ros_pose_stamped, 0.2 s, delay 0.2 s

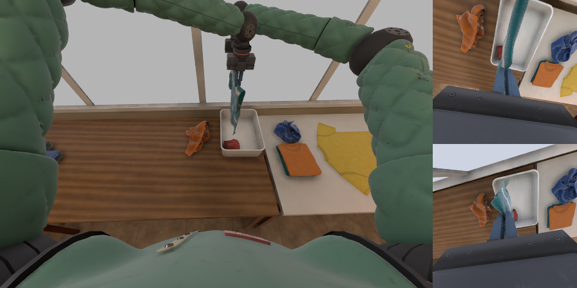R 943 -100 431, 0 1 -100, 2 -100 -1, 5. L 775 -102 431, 0 0 -100, 2 -100 0, 5. Base. Head 0 52. Camera 145 -4 794, 61 0 -80, 0 -100 0
right_pose: {position: {x: 0.9429, y: -0.0998, z: 0.4310}, orientation: {x: -1.000, y: -0.009, z: 0.002, w: 0.004}}
right_gripper: {position: 0.0054}
left_pose: {position: {x: 0.7747, y: -0.1019, z: 0.4309}, orientation: {x: -1.000, y: -0.009, z: -0.001, w: 0.002}}
left_gripper: {position: 0.0046}
base: {forward: 0.0000, left: 0.0000, turn_left: 0.000}
head: {pan: 0.000, tilt: 0.908}

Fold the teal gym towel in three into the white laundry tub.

right_pose: {position: {x: 0.9420, y: -0.0978, z: 0.4319}, orientation: {x: -1.000, y: -0.010, z: 0.002, w: 0.004}}
right_gripper: {position: 0.0045}
left_pose: {position: {x: 0.7741, y: -0.0991, z: 0.4318}, orientation: {x: -1.000, y: -0.011, z: -0.001, w: 0.002}}
left_gripper: {position: 0.0000}
base: {forward: -0.0001, left: 0.0002, turn_left: 0.001}
head: {pan: 0.002, tilt: 0.907}
